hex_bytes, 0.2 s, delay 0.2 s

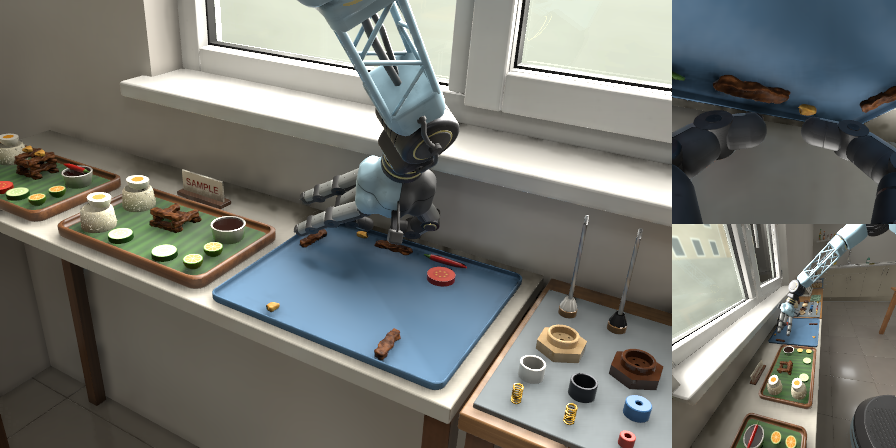R 80 496 962, -9 83 55, -99 -13 4, 26, tips 0 -25 158, 30 124 157, 0 23 160, -30 123 158. Camera 1336, 1 45 89, 100 -2 0

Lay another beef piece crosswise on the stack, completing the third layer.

828802832800800800D4B800800800800800800800800800800800800
